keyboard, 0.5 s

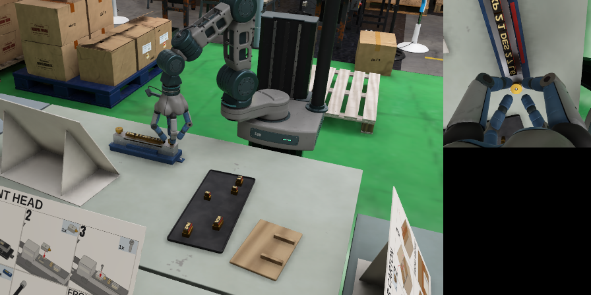R -144 760 1386, -1 100 0, 98 0 21, 33, tips 0 -26 158, 26 0 157, 0 26 157, -26 0 157. Base. Camera 1703, 2 50 87, 100 -4 0

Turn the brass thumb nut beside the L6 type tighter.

> f12
